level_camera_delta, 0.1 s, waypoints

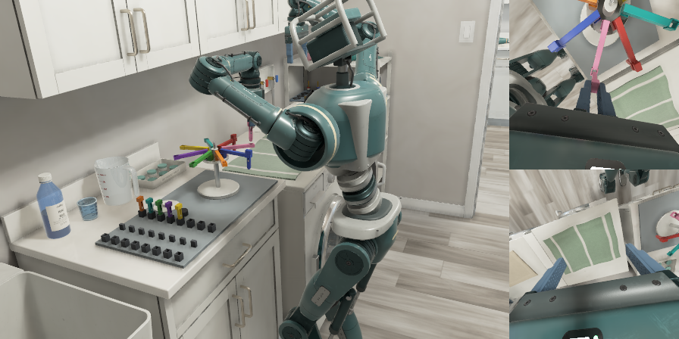R 150 262 1777, 0 100 0, -53 0 -85, 110. L -37 432 1513, -4 100 -1, -30 0 95, 13. Base. Camera 680, -2 37 93, 100 6 0

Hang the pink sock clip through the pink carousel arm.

R500500500 L502507501500500500487 B500500500
